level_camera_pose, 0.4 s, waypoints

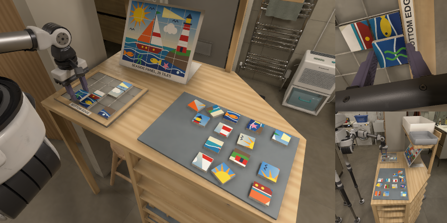R -337 490 611, 1 100 0, -53 1 -85, 47. Base. Camera 539, 0 69 72, 100 1 0
R416622403501600500447501415047 B500500500

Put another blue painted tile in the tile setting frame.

R411624406501600501447501415043
